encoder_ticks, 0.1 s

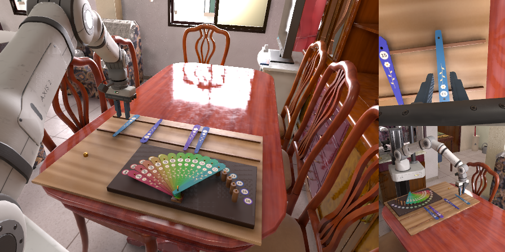R joints -33 60 62 0 58 20, 648 380 74, 0 0 -100, -22 97 0, 28. Torso joints 482. Base. Camera 76 -258 513, 75 43 -51, 51 -86 3
1674,2729,2753,2048,2708,2275,28,482,0,0,2048

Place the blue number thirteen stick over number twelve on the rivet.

1674,2732,2753,2048,2705,2274,28,482,0,0,2048
